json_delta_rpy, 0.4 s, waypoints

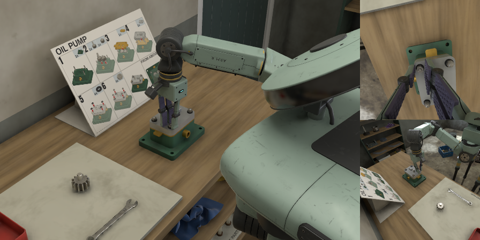R 643 -87 109, 0 0 -100, 100 4 0, 19. Base. Camera -154 598 848, 61 -55 -57, -67 -75 1

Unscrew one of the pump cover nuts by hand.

{"arm": {"position": {"x": 0.2, "y": 0.9, "z": 0.1}, "rotation": {"roll": -0.1, "pitch": 0.0, "yaw": -52.3}}, "base": {"forward": -0.1, "left": 0.0, "turn_left": 0.0}}
